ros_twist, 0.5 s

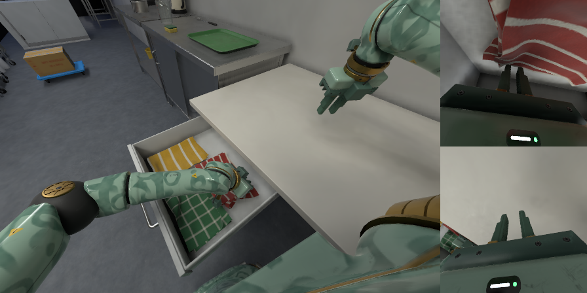R 412 -475 934, 16 -14 -98, -42 -91 6, 24. L 409 -230 688, 11 -62 -78, 98 18 0, 13. Base. Head -25 50. Camera 216 -33 1196, 58 -27 -77, -42 -91 0

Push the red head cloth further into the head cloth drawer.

right_twist: {linear: {x: 0.000, y: 0.000, z: 0.000}, angular: {x: 0.00, y: 0.00, z: 0.00}}
right_gripper: {position: 0.024}
left_twist: {linear: {x: 0.003, y: 0.001, z: -0.012}, angular: {x: 0.00, y: 0.00, z: 0.00}}
left_gripper: {position: 0.013}
cmd_vel: {linear: {x: 0.000, y: 0.000}, angular: {z: 0.000}}
head: {pan: 0.00, tilt: 0.00}
